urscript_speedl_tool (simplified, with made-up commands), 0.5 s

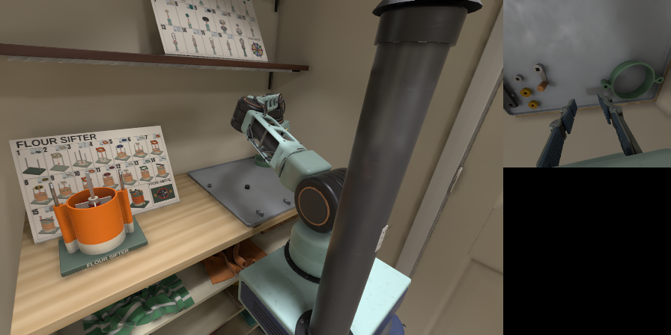R 173 402 1092, 25 95 21, -73 4 69, 50. Base. Camera 499, 2 40 92, 100 -6 0

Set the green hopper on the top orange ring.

speedl(in_tool([-0.004, 0.099, 0.042, 0.05, -0.07, 0.26]), a=5)
rq_move(162)
set_base([0.000, 0.000, 0.000])
